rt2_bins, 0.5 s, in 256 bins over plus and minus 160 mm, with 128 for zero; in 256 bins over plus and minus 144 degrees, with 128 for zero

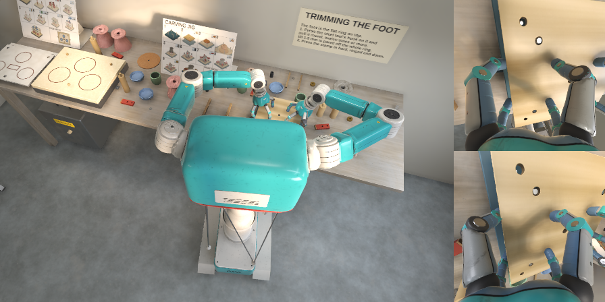R 400 -226 94, 5 37 -93, 80 54 26, 91, tips 0 -55 123, 49 0 123, 0 49 123, -56 0 123. L 430 -76 99, -3 -24 -97, 57 -80 18, 90, tips 0 52 123, 52 0 123, 0 -52 123, -52 0 123. Base. Camera -519 10 1256, 51 5 -86, 10 -99 0

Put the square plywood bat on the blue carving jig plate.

0 128 128 108 128 128 128 103 128 127 128 130 128 128 128 130 128 125 128 128 128 128 101 128 128 128 104 128 128 128 128 128 129 128 129 127 128 128 128 128 128 128
